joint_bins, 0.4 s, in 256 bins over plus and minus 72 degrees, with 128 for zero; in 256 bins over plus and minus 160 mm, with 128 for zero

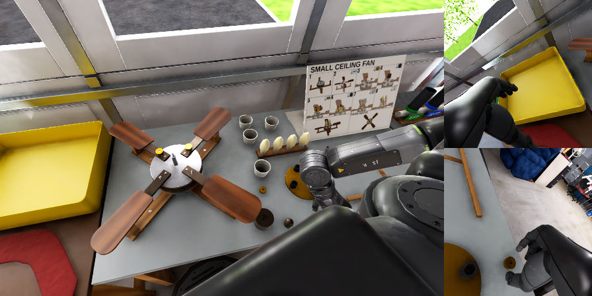R joints 71 87 -123 130 -113 86 24, 93 -422 33, 0 0 -100, -90 -45 0, 26, tips 15 18 125, 15 75 125, 6 44 74, -10 40 66, -21 39 59. L joints 121 77 -109 116 77 -68 42, 445 350 326, 0 0 -100, -100 0 0, 96, tips 15 12 123, 21 -106 124, 4 -106 125, -13 -107 122, -28 -104 102. Torso joints 361. Base. Head -28 52. Camera 58 -35 646, 54 -29 -79, -47 -88 0

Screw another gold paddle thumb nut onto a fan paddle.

125 124 127 125 127 124 129 70 128 128 128 128 128 128 128 128 128 128 128 128 128 128 128 128 128 128 128 128 128 128 255 128 128 128 128 128 128 128 128 128 128 128 128 128 128 128 128 128 128 128 128 128
